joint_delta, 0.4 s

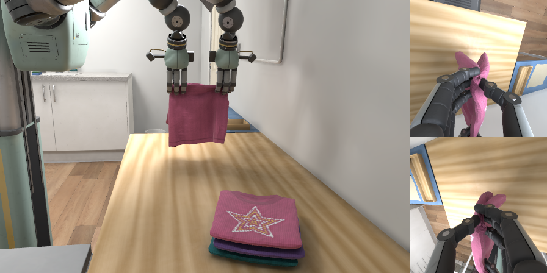R joints 108 24 -111 84 -59 27 -114, 607 -51 267, 0 35 -94, 0 -94 -35, 2, tips 0 -5 142, 23 1 144, 0 14 147, -23 6 144. L joints 125 -19 -119 87 -75 39 95, 444 -50 265, 0 35 -94, 0 94 35, 5, tips 0 8 143, 23 -6 144, 0 -14 147, -23 -8 145. Torso joints 790. Base. Camera 402 -1136 398, 13 96 -27, 99 -13 3

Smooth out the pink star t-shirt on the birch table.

R490499495499509493498499t500510495i500500500m500488496r500498500 L488496493498507491507495t500488494i500502499m500510497r500504499 T541 B500500500
